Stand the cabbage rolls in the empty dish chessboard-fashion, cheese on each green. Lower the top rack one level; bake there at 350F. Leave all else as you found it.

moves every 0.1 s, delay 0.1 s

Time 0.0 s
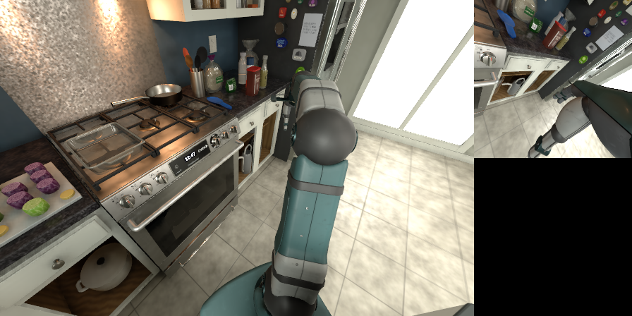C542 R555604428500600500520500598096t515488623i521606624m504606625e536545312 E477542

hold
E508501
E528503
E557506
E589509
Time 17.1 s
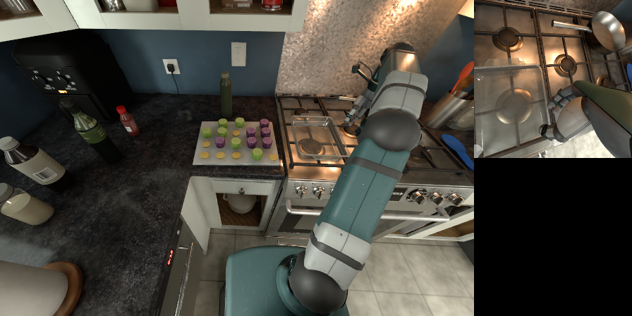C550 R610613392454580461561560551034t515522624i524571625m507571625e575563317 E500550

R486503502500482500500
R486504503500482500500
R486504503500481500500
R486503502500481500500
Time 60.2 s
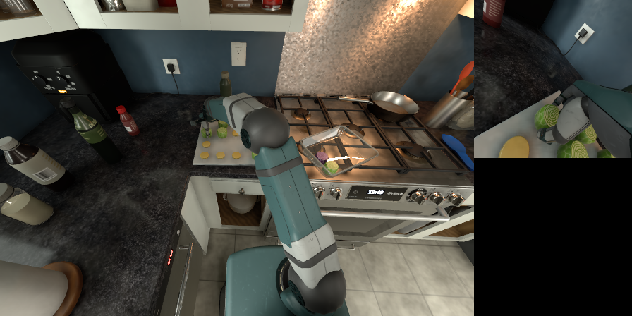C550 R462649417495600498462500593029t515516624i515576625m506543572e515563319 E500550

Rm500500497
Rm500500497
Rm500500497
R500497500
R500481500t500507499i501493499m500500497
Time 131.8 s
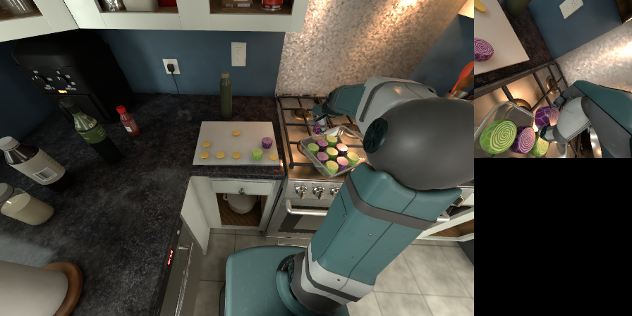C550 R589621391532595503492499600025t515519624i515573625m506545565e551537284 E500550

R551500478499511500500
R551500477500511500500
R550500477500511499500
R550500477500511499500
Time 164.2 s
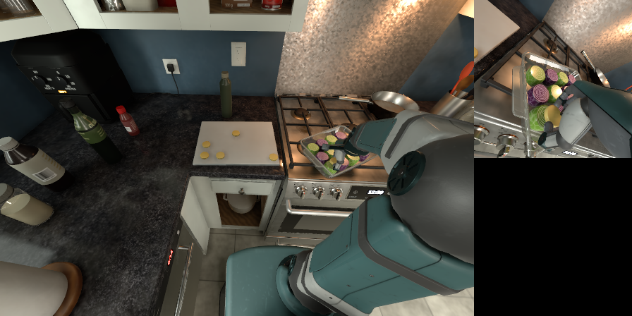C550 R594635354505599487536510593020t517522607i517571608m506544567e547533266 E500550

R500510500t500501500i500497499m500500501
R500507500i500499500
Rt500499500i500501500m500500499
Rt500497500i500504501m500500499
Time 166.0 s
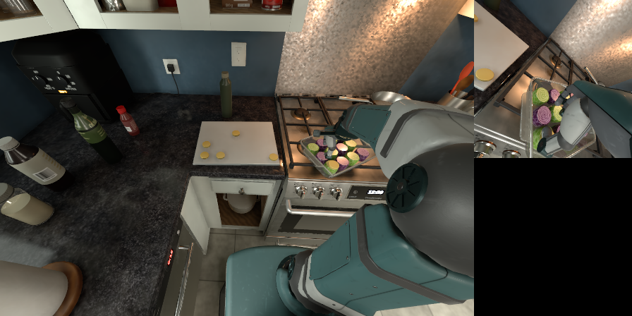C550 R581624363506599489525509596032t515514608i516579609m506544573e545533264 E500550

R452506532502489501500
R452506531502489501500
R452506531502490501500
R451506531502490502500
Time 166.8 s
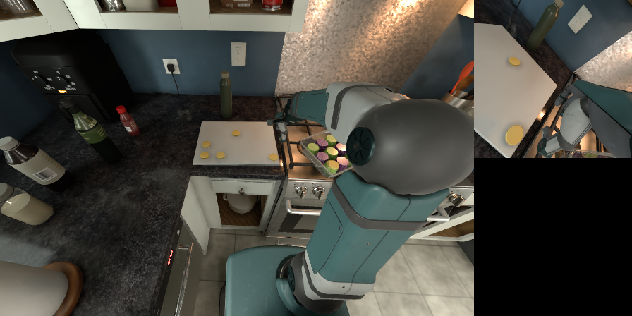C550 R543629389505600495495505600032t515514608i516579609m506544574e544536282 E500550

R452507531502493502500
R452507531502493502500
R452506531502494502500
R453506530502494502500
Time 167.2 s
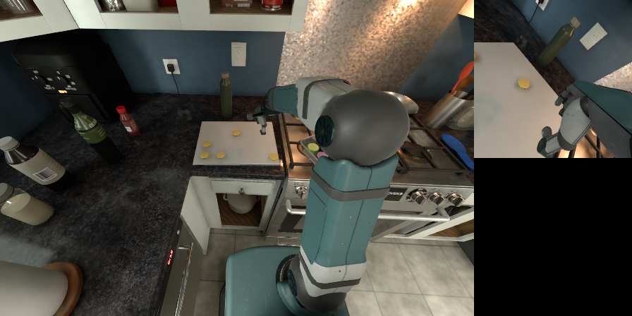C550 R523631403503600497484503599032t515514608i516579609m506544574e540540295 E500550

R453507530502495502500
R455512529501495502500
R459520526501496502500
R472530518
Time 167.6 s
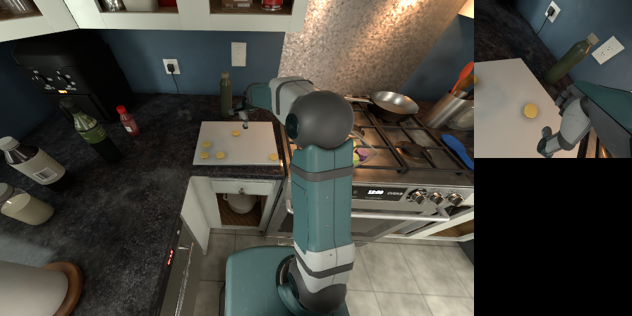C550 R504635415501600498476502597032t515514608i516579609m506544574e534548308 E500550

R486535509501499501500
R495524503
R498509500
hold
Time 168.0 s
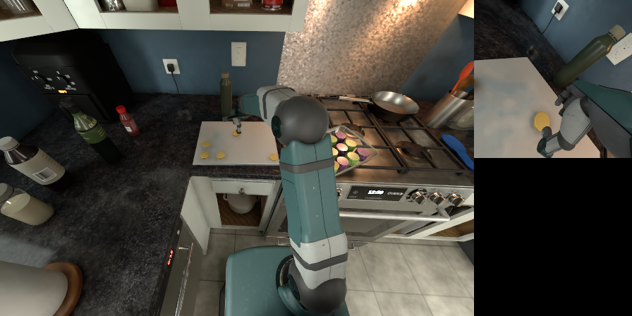C550 R499646419500600499475501597032t515514608i516579609m506544574e530554315 E500550

hold
hold
R500509500
R501517500
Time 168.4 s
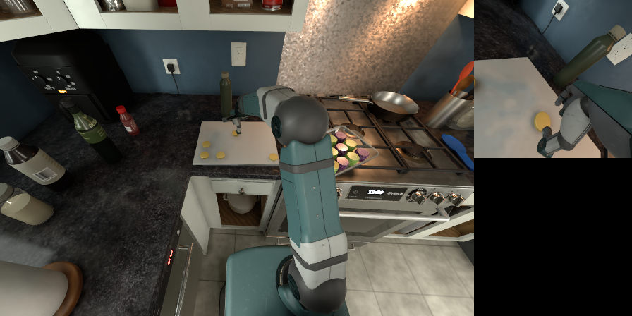C550 R498646419500600500475500597032t515514608i516579609m506544574e530554316 E500550

R501519501
R500516500
R500515499
R500514500
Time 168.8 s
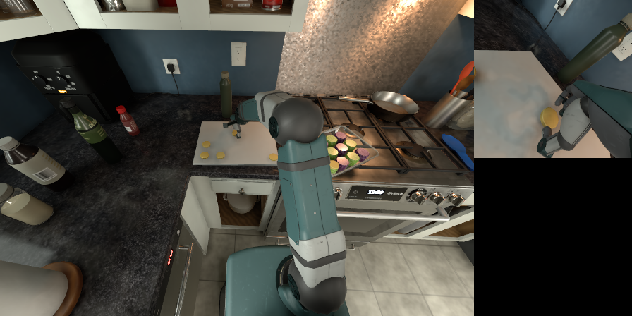C550 R499655419500600499475501597032t515514608i516579609m506544574e529557319 E500550

R500509500
hold
Rt501505499i501495499
hold
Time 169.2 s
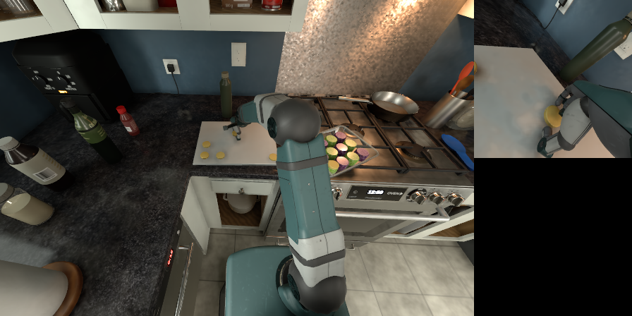C550 R498656419500600500475500597031t515515607i516578608m506544574e529558319 E500550

R500503500
Rt501505499i500495500
Rt501504500
Ri501495501
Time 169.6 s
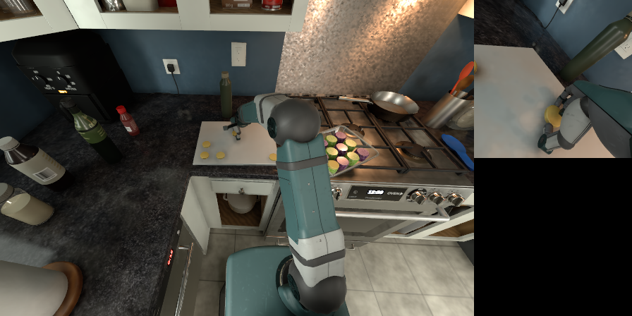C550 R498656419500600500475500597023t516520606i517573607m506544574e529558319 E500550

Rt500499500i500499500
Rt500501499i500498499m500500497
hold
Rt500504499i500497499m500500497
Ri500496500m500500497
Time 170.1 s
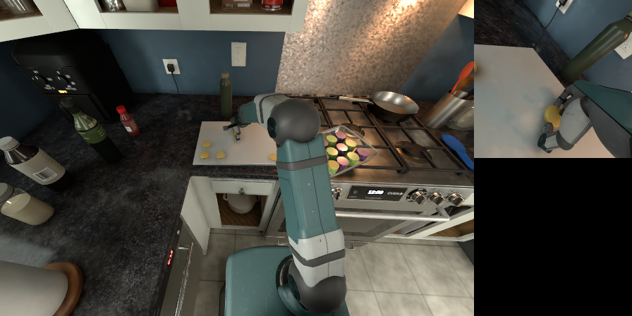C550 R498657419500600500475500597022t516521606i517571607m506544572e529558319 E500550

Rm500500497
Rm500500497
R501491500
R501474500m500500497
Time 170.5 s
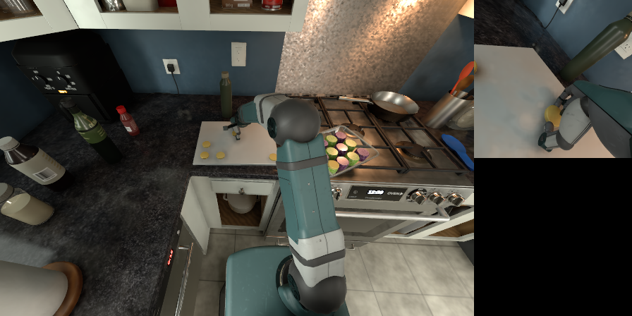C550 R498657419500600500475500597020t516522606i517571607m506544568e529558319 E500550

R501456499
R502447498
R512450495500502500500m500501498
R527461488500504500500
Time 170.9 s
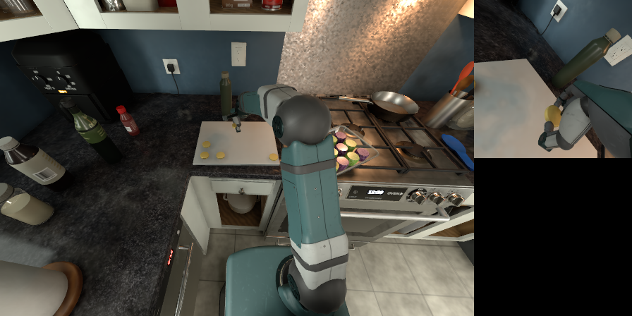C550 R500638419500600500475500597020t517522606i517571608m506544565e531551311 E500550

R540475481500506500500
R548489477500508500500
R551498476499509500500
R552501475499509500500
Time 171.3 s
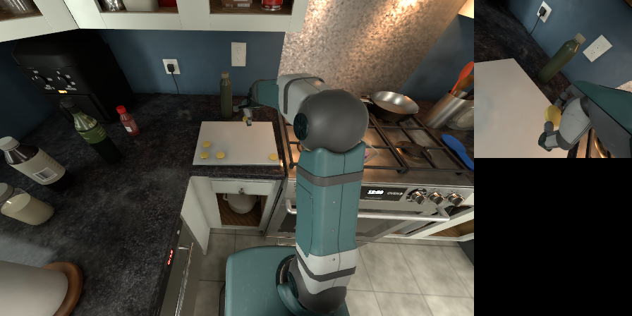C550 R517629410500600500485500599021t517522606i517571608m506545564e538543300 E500550

R553500476500509500500
R553500476500510499500
R553501476499510500500
R554501475499511500500
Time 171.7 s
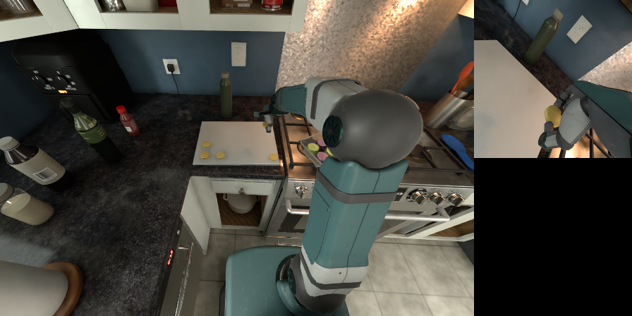C550 R538629400500600500500500600021t517522606i517571608m506545564e544538290 E500550

R554501475500511500500
R554501476500511499500
R555501476499512499500
R555500476499512500500
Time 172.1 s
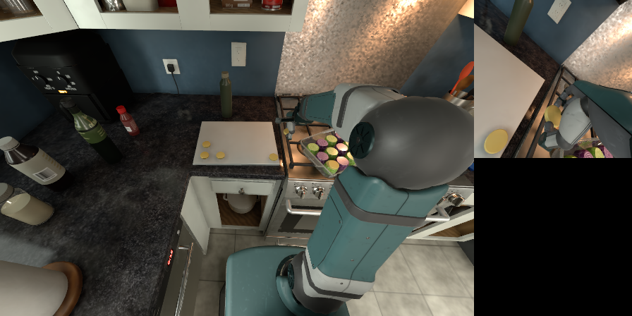C550 R557629390500600500514500599021t517522606i517571608m506545564e547536284 E500550

R551501476500512500500
R546504479500511499500
R534505485500507499500
R517503493499503500500
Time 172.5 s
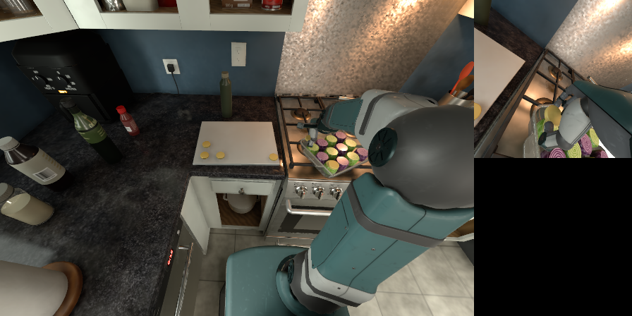C550 R578630381499600500531500595021t517522606i517571608m506545564e549535278 E500550

R506500498
hold
R502500500500500499500
hold
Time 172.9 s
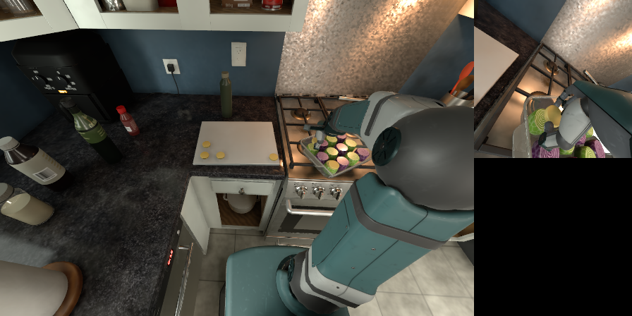C550 R582631379500600500534500594021t517522606i517571608m506545564e550535278 E500550

hold
hold
R500509500
R500518500
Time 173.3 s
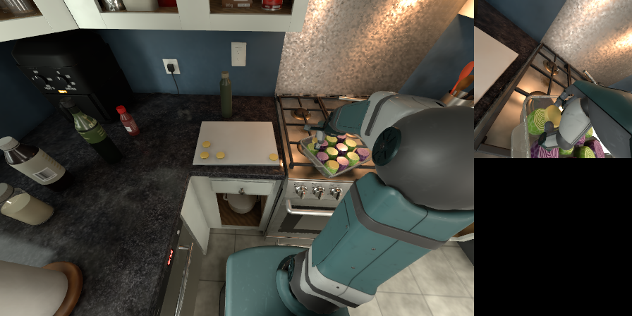C550 R582631379500600500534500594021t517522606i517571608m506545564e550535278 E500550

R500519501
R500514500t500501500
R500507499i500499500
R500502500t500499500i500501500
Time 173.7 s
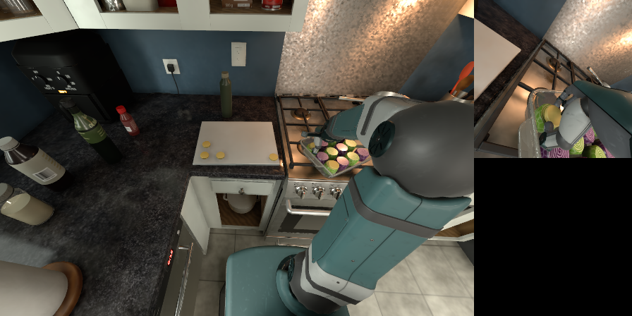C550 R582638379500600500534500594021t517522606i517571607m506545564e551536282 E500550

Rt500497500i500503500
Rt499495500i500504500
Rt499496500
Ri499503500
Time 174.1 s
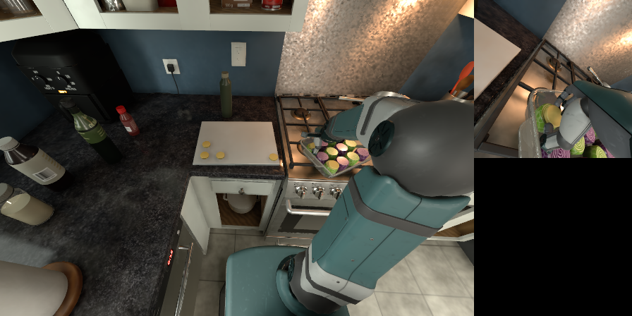C550 R582638379500600500534500594025t515519606i517574608m506545564e551536282 E500550

Rt501497500
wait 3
Rt502498500
R500490499
R500474499
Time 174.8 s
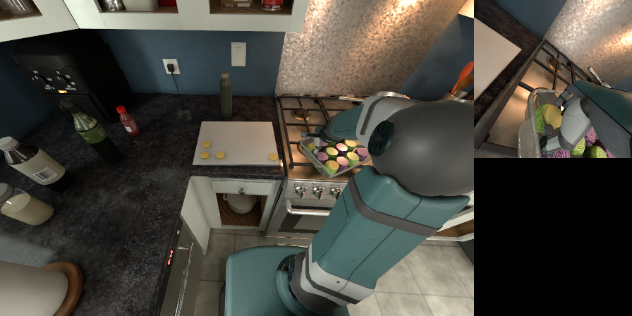C550 R582639379500600500533500594028t515517607i516577608m506545564e551536282 E500550

R491465500500498500500t501496501i500503501m500499504
R476467501500495500500t499498501m500499507
R461479502500492500500t499499501m500499507
R451494501500489500500m500500506
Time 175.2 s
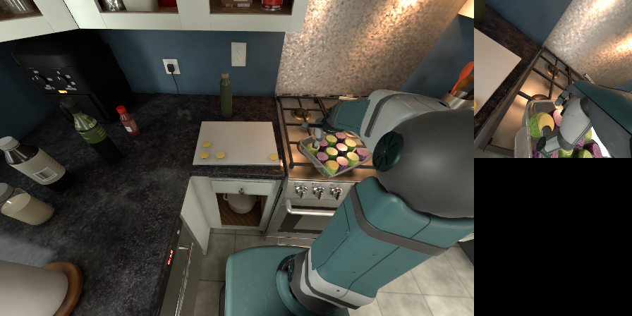C550 R577626379500600500530500595032t516514607i516579608m506544568e548534275 E500550

R447504501500488500500
R445506502500487500500
R443506502500487501500m500500501
R443506503500487501500
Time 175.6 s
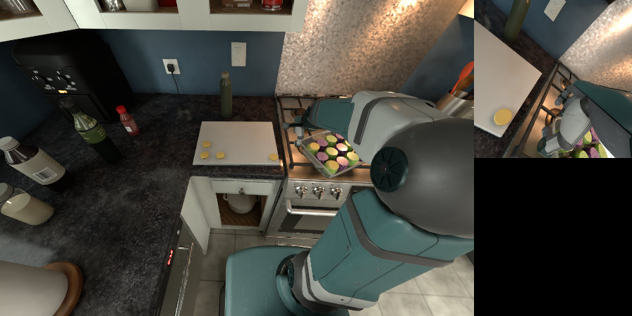C550 R556626379501600500513500599032t516514608i516579608m506544574e545534272 E500550

R443507502500487501500
R443507502500487501500
R442506502500487501500
R442506502500488501500
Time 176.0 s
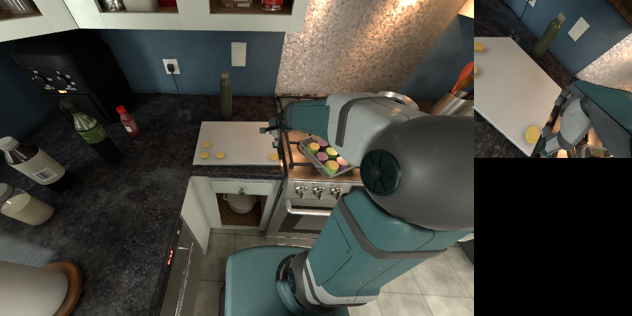C550 R531628380501600500491500600032t516514608i516579608m506543574e542534275 E500550

R442507501500488501500
R442507501500488501500
R442507501500488500500
R443506501500488500500
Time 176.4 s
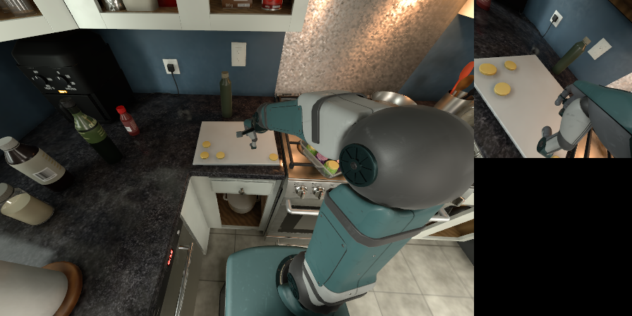C550 R510631381500600500476500597032t516514608i516579608m506543574e539535279 E500550

R444510501500489501500
R446516500500490501500
R457525500500492501500
R474534500
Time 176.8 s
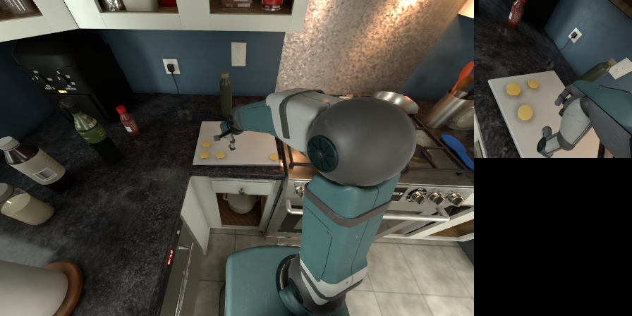C550 R486636382501600499459501591032t516515608i516579608m506543574e531539289 E500550

R488530499500498501500
R496515499
R499504499
hold
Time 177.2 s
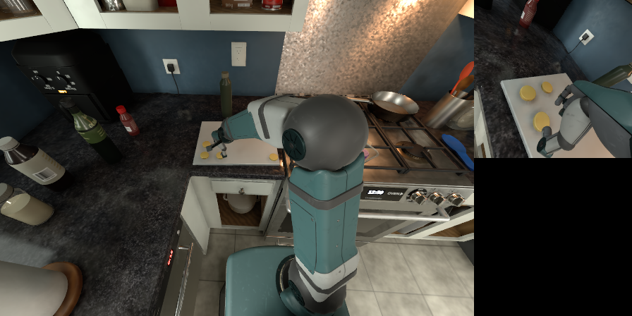C550 R481646381500600499456501590032t516515608i516579608m506543574e528541293 E500550

hold
hold
hold
R500508501
R500517501500500500500
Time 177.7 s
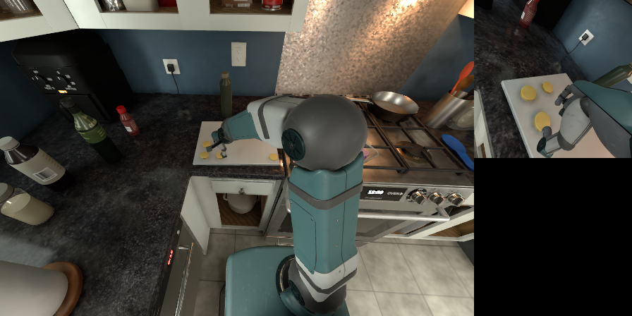C550 R481646381500600500456500590032t516515608i516579608m506543574e528541293 E500550

R500519501
R500516500
R501515500
R500514500
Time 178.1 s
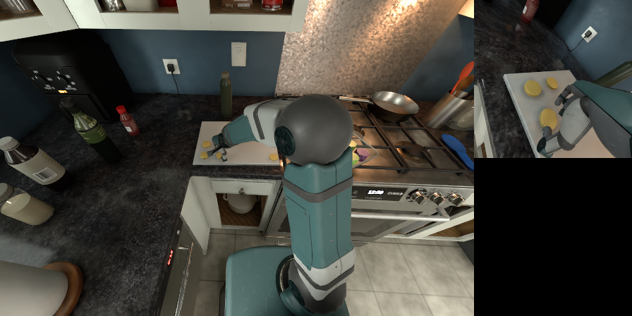C550 R481653382500600499456501590032t516515608i516579608m506543574e526543297 E500550

R500509500
hold
Rt501505499i500494500
hold
